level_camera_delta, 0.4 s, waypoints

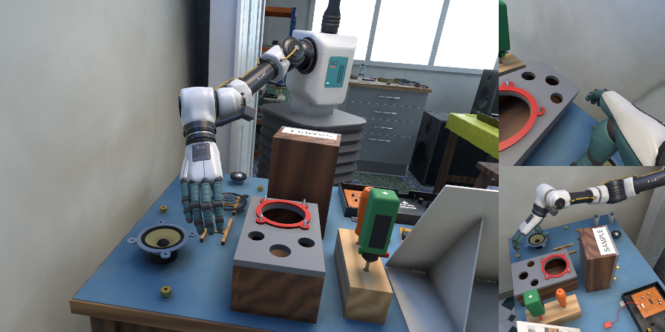R -38 327 579, 20 98 -5, 6 -6 -100, 96, tips 14 -25 115, 21 118 116, 4 120 116, -13 122 112, -29 118 91. Base. Camera 456, 2 36 93, 100 -7 0

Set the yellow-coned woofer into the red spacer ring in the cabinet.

R450513470501537502500t501498499i500503499m500502500r500500500l500501500 B500500500
